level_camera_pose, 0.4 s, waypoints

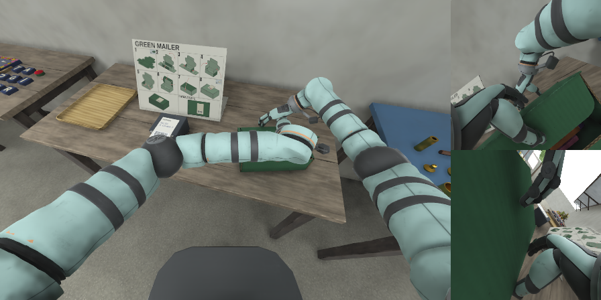R 187 496 472, -7 99 9, -100 -7 1, 64, tips 11 2 105, 17 78 106, 4 79 105. L 191 424 355, 20 95 25, 5 25 -97, 59, tips 13 -4 105, 17 -76 106, 4 -75 105. Base. Head 0 46. Camera 1342, 0 81 58, 100 0 0
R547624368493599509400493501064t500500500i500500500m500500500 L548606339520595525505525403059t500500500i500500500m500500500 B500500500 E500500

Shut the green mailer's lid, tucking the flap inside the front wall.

R547624368493599509400493501067t502498500i501501500 L548608339519594530505529404042t500492500i500500499m499501500
